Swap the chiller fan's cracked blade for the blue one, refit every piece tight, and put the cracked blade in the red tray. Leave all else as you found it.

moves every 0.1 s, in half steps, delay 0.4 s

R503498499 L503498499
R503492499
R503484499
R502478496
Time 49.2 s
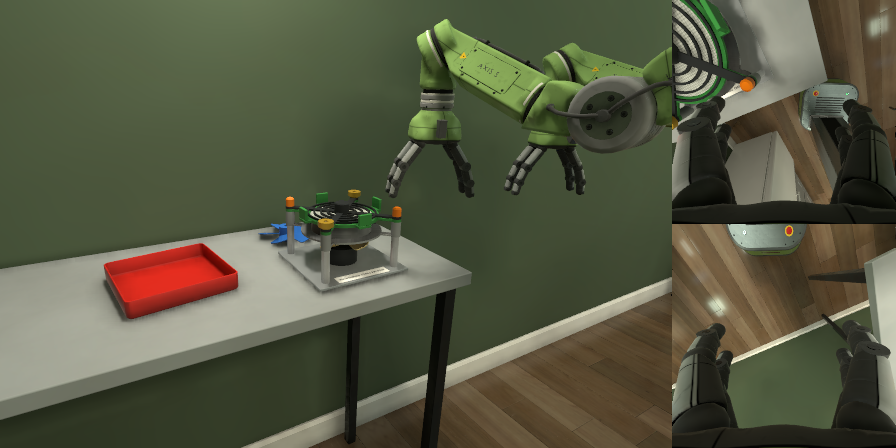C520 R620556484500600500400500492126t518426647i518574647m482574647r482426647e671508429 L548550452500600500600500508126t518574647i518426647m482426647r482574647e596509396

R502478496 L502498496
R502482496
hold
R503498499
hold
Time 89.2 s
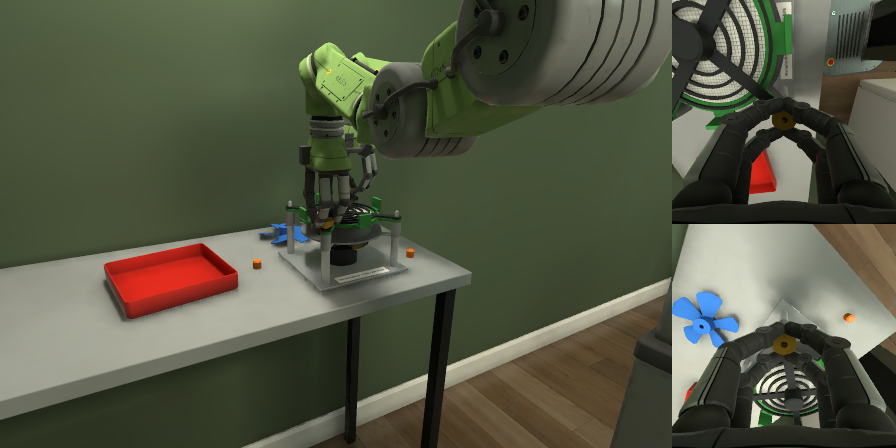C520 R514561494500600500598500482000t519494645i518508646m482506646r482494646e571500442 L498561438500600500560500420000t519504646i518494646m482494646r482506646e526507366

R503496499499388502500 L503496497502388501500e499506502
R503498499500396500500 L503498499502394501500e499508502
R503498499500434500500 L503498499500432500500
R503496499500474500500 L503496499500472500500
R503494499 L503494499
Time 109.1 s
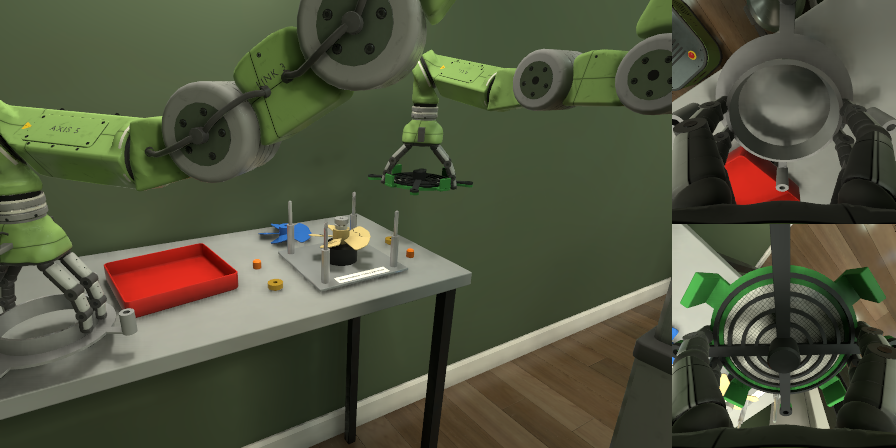C520 R553559505500600500597500474126t518419642i518581642m482582642r482418642e594499439 L400586383501600500400501501116t519566647i518435647m482435648r482566648e474512363

Lt500502500i500499500m500499500r500501500
Lt500502500i500499500m500499500r500501500
Lt500502500i500498500m500498500r500502500
Lt500505500i500494500m500495500r500504500
Lr500504500
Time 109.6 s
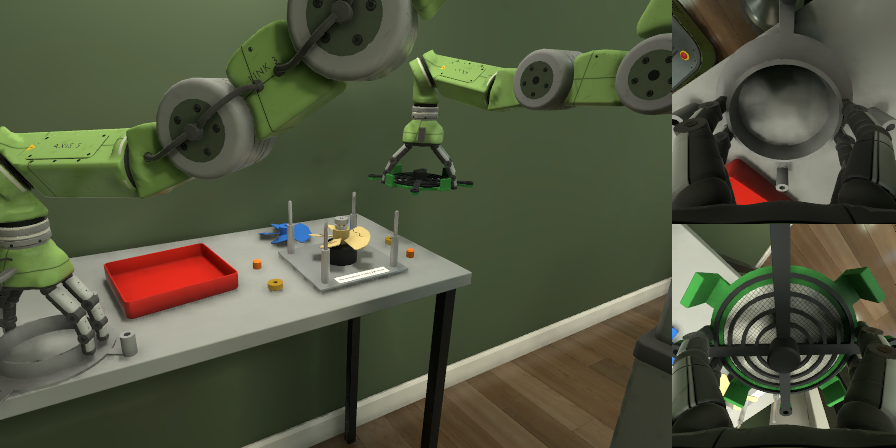C520 R553559505500600500597500474126t518419642i518581642m482582642r482418641e594499439 L400590383500600500400500500121t519569647i518432647m482432647r482568647e473512363

hold
L506496500m500499499r500501499
Lm500499499r500501499
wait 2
L503484499
L503470499
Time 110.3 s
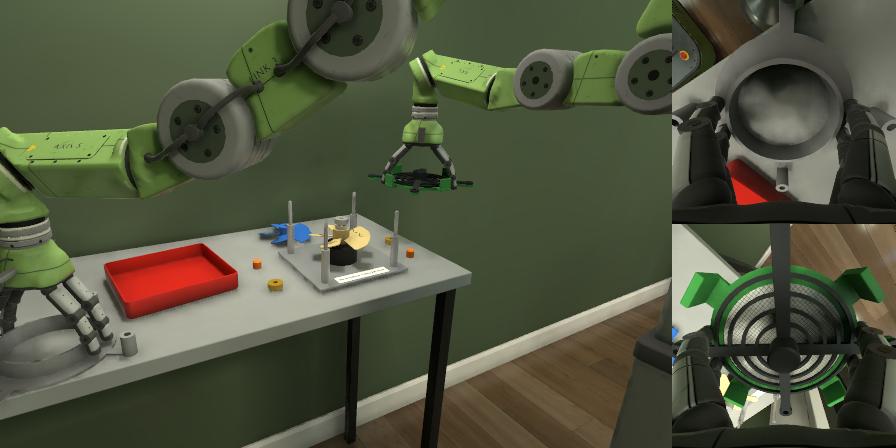C520 R553559505500600500597500474126t518419642i518581642m482582642r482418641e594499439 L400590383500600500400500500126t519575647i518426647m482427647r482573647e474512363

L504458500
L506452500
L515436510501504498500
Rt499519507i501475508m501477508r501524508 L530422521501506498500
L551424538500512500500
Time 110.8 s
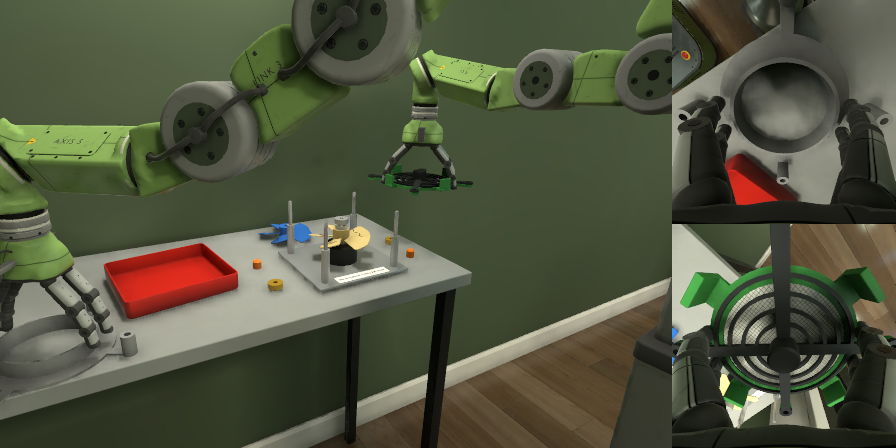C520 R553559505500600500597500474126t518419642i518581642m482582642r482418641e594499439 L400584383499600500400499500126t519575647i518426647m482426646r482574646e475513363

L570438552500520500500t500497500i500503500m500503500r500497500
L578454558501526498500t500491500i500508500m500509500r500491500
L578466558499530497500t500488500i500512500m500512500r500488500
L576476557499532497500t500490500i500511500m500512500r500488500
L574482556501532498500t500492500i500511500m500511500r500488500
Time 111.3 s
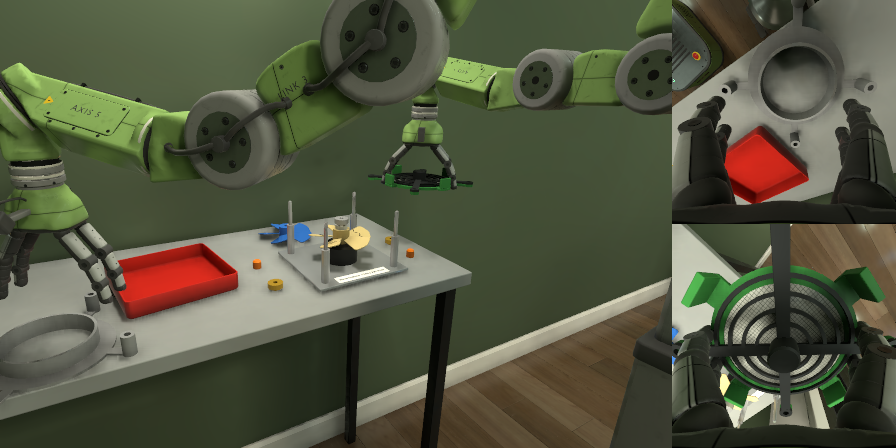C520 R553559505500600500597500474126t518419642i518581642m482582642r482418642e594499439 L409569390499600500400499508126t519574647i518427647m482427646r482573646e483516365

L572488555501532498500t500494500i500511500m500512500r500488500
L572490555501532498500t500495499i500511499m500512500r500488500
L573490554499532497500t500494499i500511500m500512500r500488500
L575492554501532498500t500493499i500511500m500512500r500488500
L573494554501532498500t500492500i500512500m500512500r500488500
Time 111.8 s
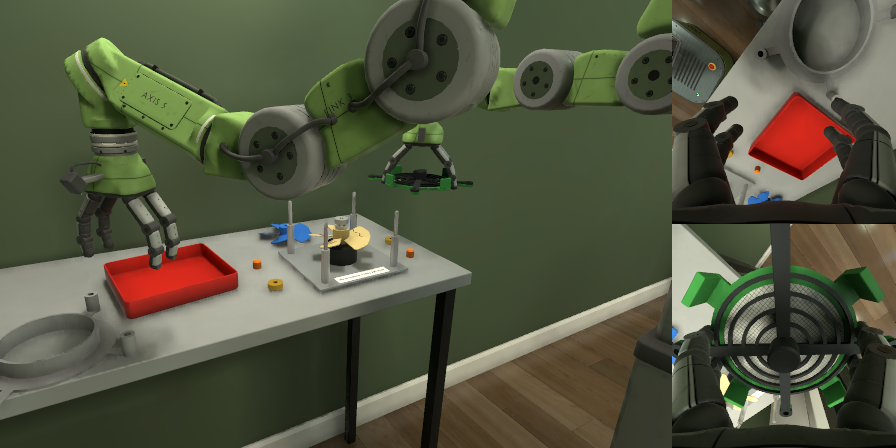C520 R553559505500600500597500474126t518419642i518581642m482582642r482418642e594499439 L428563405499600500406499535099t519559647i518444647m482444647r482555647e494519369

L572496555501532498500t500491500i500512500m500512500r500488500
L571498555500532500500t500491500i500512500m500512500r500488500
L573498554500532500500t500491500i500512500m500512500r500488500
L571498553501530498500t500491500i500512500m500512500r500488500
L571498553501530498500t500488500i500512500m500511500r500489500
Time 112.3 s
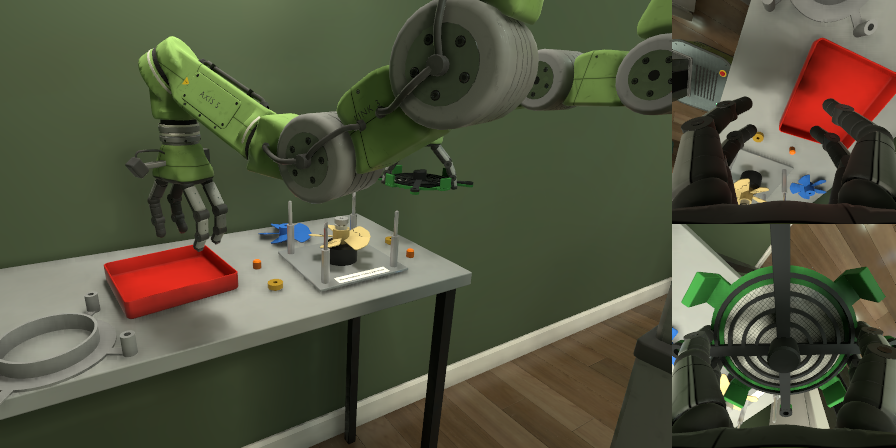C520 R554559505500600500597500474126t518419642i518581642m482582642r482418642e594499439 L446561419500600500420500560072t519548647i518460647m482462647r482538647e504520372

L571500553501532498500t500488500i500505500m500505500r500495500
L573500554500532500500t500488500i500506500m500505500r500496500
L571500553500530500500t500488500r500498500
L571498553501530498500t500497499i500508498m500508498r500492498
L571498553501532498500t500499500i500502500m500501500r500499500
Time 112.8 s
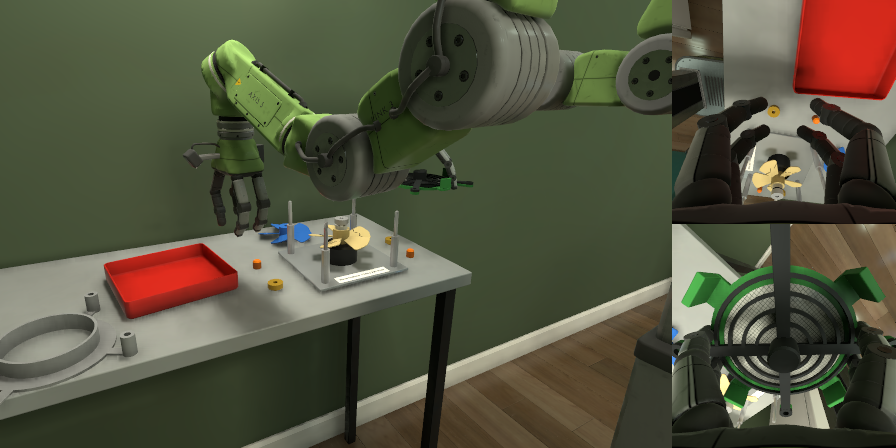C520 R554559505500600500597500474126t518419642i518581642m482582642r482418642e594499439 L465561433500600500440500580040t519532647i518476647m482478647r482522647e511521375

L572498555501532498500t500499500i500502500m500501500r500499500
L577500559502530501500t500491498i500509497m500508497r500492497
L581502561503528499500t500499500i500499500m500498500r500501500
L585500562501524498500t500499500i500501500m500501500r500499500
L583500562501518498500i500494502m500494502r500506502
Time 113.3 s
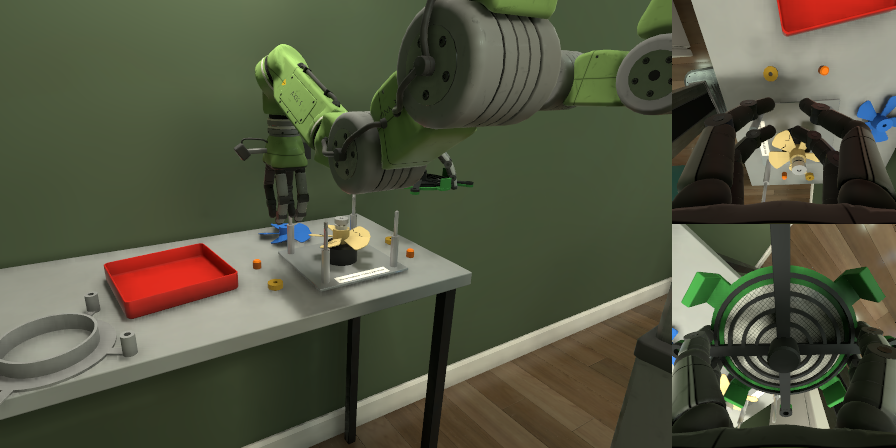C520 R554559505500600500597500474126t518419642i518581642m482582642r482418642e594499439 L483561448500600499464501593027t519524646i518481646m482482646r482519646e516520381

L570502552502510501500
L548504535502504501500
L526502517r500501500
hold
L502498496
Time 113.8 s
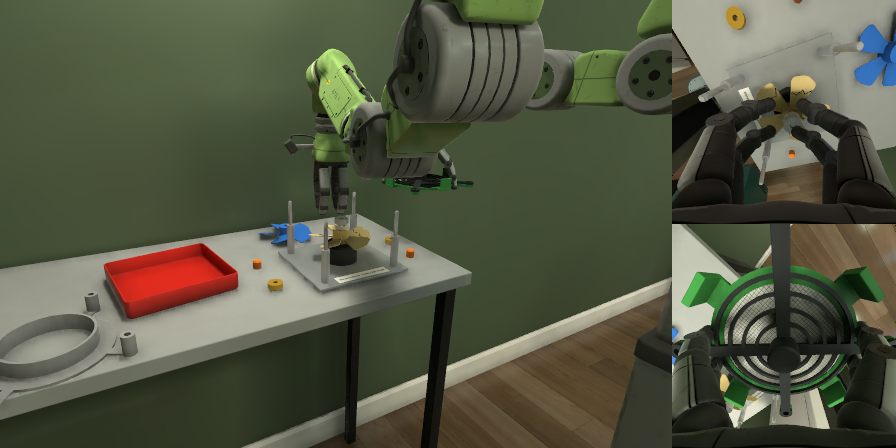C520 R554559505500600500597500474126t518419642i518581642m482582642r482418642e594499439 L503562463500600499482500598023t519521646i518481646m482481646r482519646e522518391

hold
L499500497
L499514497
L499528497
L500530496
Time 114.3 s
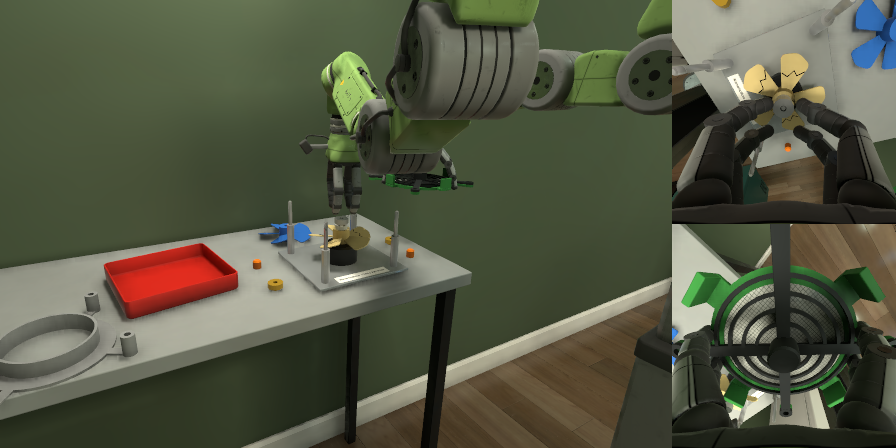C520 R554559505500600500597500474126t518419642i518581642m482582642r482418642e594499439 L507563466500600500483500598024t519521646i518480647m482480647r482520646e523518392

L499522497t500498500i500503500m500503500r500498500
L501512498t500496500i500505500m500505500r500495500
L502506496i500505500m500505500
Lt500496501i500505500m500505500r500495500
Lt500496501i500505500m500505500r500495500
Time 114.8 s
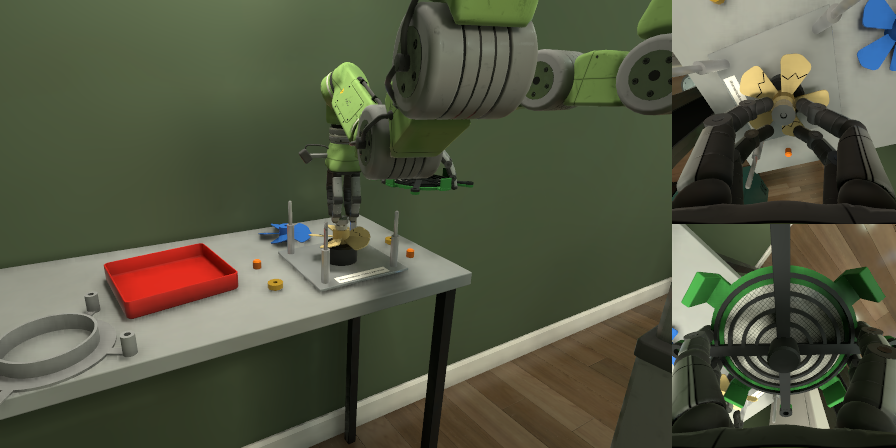C520 R554559505500600500597500474126t518419642i518581642m482582642r482418642e594499439 L506568466500600500483500598024t519520646i518480647m482480647r482520646e523520392

Rt500519506i501475508m501476508r501523508 Lt500496500i500505500m500505500r500495500
Lt500494500i500506500m500505500r500495500
Lt500494500i500501500m500505500r500495500
Lt500499500m500505500r500495500
Lt500501499i500500499m500501499r500495500
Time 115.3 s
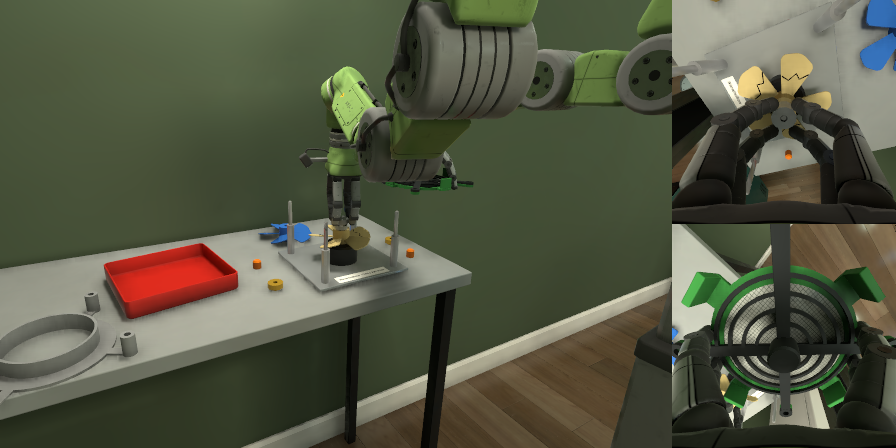C520 R554559505500600500597500474126t518419642i518581642m482582642r482418642e594499439 L507569466500600500483500598011t519514647i518487647m482488647r482512647e523520391

Lt500496498i500505498m500503498r500498499
Lt500492497i500511496m500507496r500494497
L499498497t500490497i500513495m500510496r500492496
L497498497r500492496
L495498496r500492496
Li500512495r500491496
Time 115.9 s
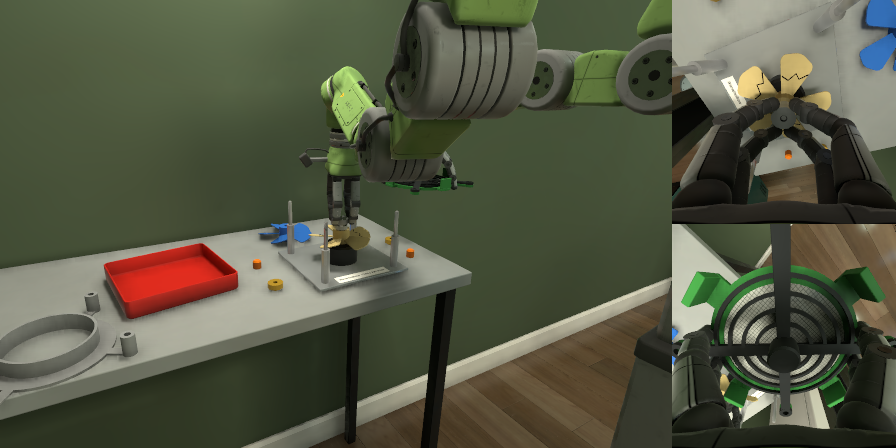C520 R554559505500600500597500474126t518419642i518581642m482582642r482418642e594499439 L507569466500600500483500598008t519512647i518488647m482491646r482508647e523520391

Lt499491496i500514494m500508496r500490495
Lt499490496i500515494m500509496r500489495
Lm500510496r500488494
L498498495500486500500
L498498495500446500500
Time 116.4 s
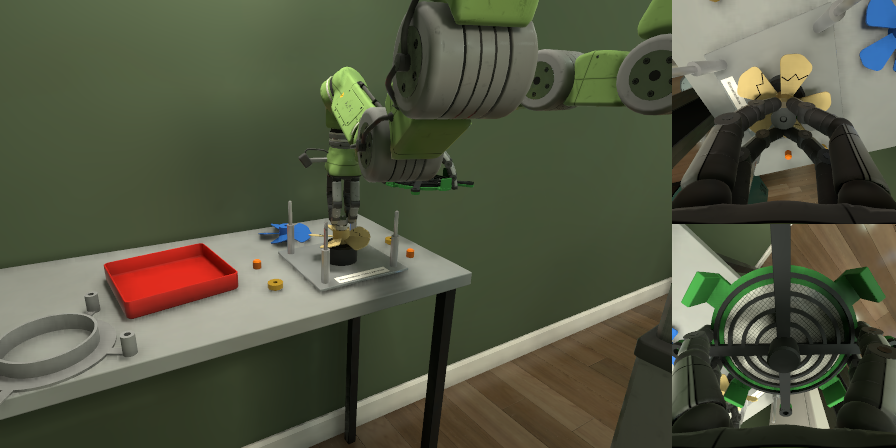C520 R554559505500600500597500474126t518419642i518581642m482582642r482418642e594499439 L506569466500600500483500598004t519509647i518489647m482494645r482507646e523520391

Rt499519506i501475508m501476508r501523507 L498498495500408500500
L497498497500388500500m500511495
L497498497500384500500e499492502
L497498497500382500500
Ri501474508m501476508r501522507 L497498497500384500500
L497498497500384500500
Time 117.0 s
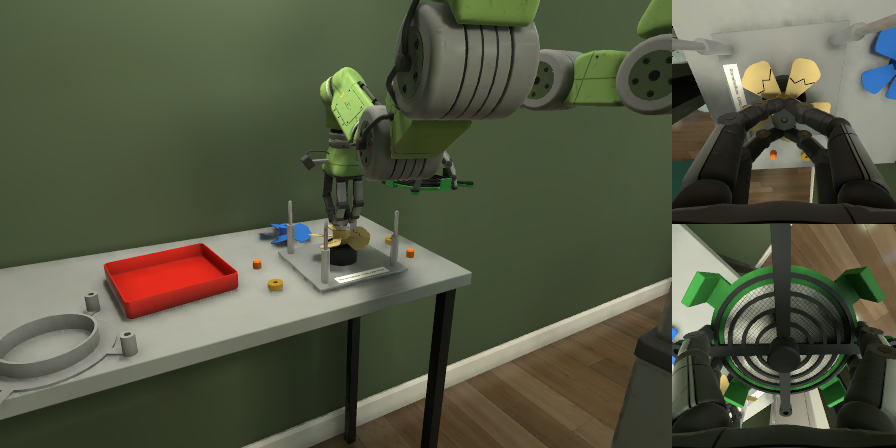C520 R554559505500600500597500474126t518419642i518581642m482582642r482418642e594499439 L506569466500600500443500582000t519507646i518493646m482494646r482506646e523519391

L498498495500384500500
Ri501474508m501476508r501522507 L498496495500384500500
Ri501474508m501476508r501522507 L498498495500384500500e499490502
Ri501474508m501476508r501522508 L500498496500382500500
Ri501474508m501476508r501522508 L500496496500382500500
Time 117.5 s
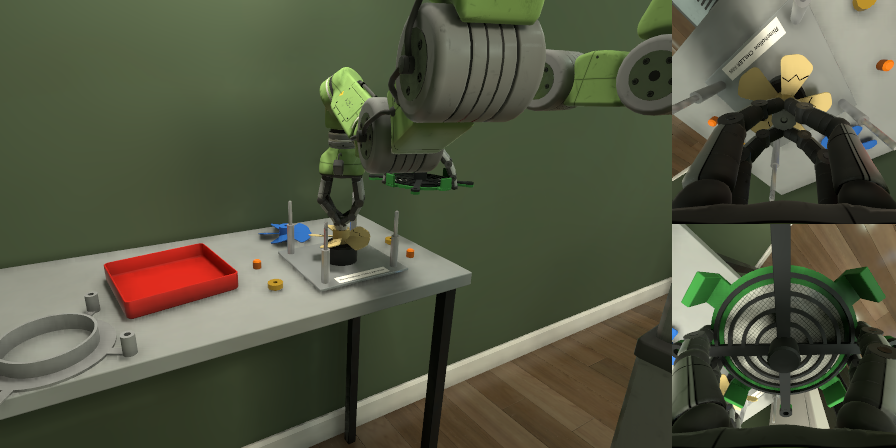C520 R554559505500600500597500474126t518419642i518581642m482582642r482419641e594499439 L506569466500600500400500494000t519507646i518493646m482494646r482506645e523516391

Ri501474508m501476508r501522507 L500496496500384500500
Ri501474508m501476508r501523507 L500498496500384500500
Ri501474508m501476508r501523507 L500498496500384500500e498490504
Ri501474508m501476508r501522507 L500496496500384500500
Ri501474508m501476508r501522507 L500496496500384500500
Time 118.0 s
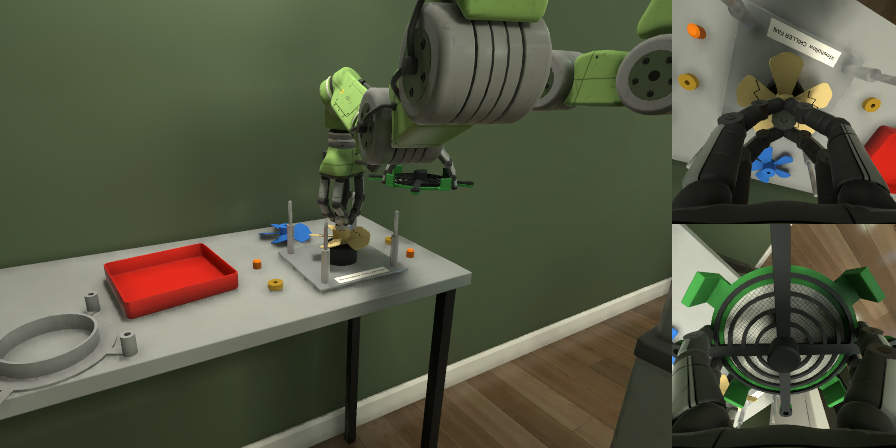C520 R554559505500600500597500474126t518419642i518581642m482582642r482418642e594499439 L506569466500600500454500411000t519507646i518493646m482494646r482506645e523513390

Ri501474508m501476508r501522507 L500498496500384500500
Ri501474508m501476508r501522507 L500498496500384500500
Ri501474508m501476508r501522507 L500496496500384500500
Ri501474508m501476508r501522508 L499498497500386500500e499488502
Ri501474508m501476508r501522508 L499498497500384500500
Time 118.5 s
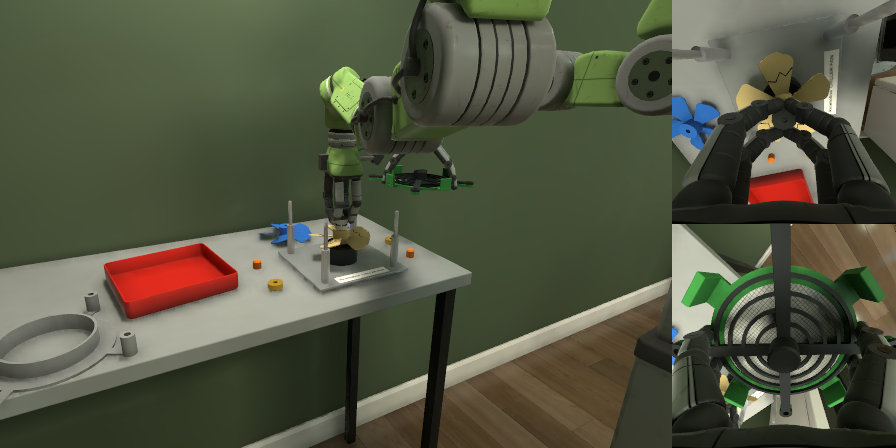C520 R554559505500600500597500474126t518419642i518581642m482582642r482419641e594499439 L506569466500600500551500414000t519507646i518493646m482494646r482506645e523509390

Ri501474508m501476508r501522507 L501496498502384501500
Ri501474508m501476508r501522507 L501496498502384501500t499493497i500510495r500490495
Ri501474508m501476508r501522507 L501498498500384500500t499498498i500505497m500504497r500496497
Rt498519506i501474508m501476508r501522507 L499498497500398500500t499505500i500496500m500495500r500505500e498488506
Ri502474508m501476508r501522507 L499496497500438500500t499509501i500491501m500490501r500509501
